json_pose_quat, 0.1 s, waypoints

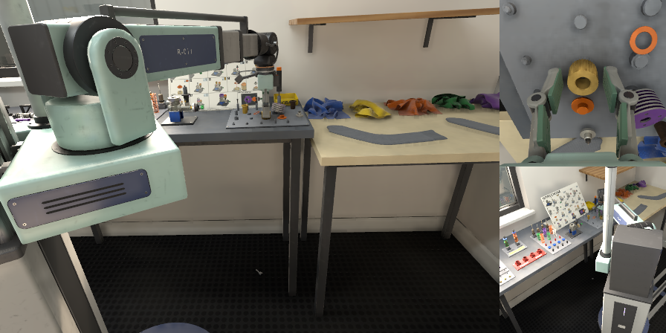R 572 353 881, 0 0 -100, 48 88 0, 46. Base. Camera 68 -543 1161, 39 81 -44, 89 -45 -5
{"arm": {"position": [0.572, 0.353, 0.881], "rotation": [0.000, 0.248, 0.969, 0.000], "gripper": 0.046}, "base": [0.000, 0.000, 0.000]}

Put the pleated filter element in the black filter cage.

{"arm": {"rotation": [0.003, 0.251, 0.968, 0.000], "gripper": 0.030}, "base": [0.000, 0.000, 0.001]}
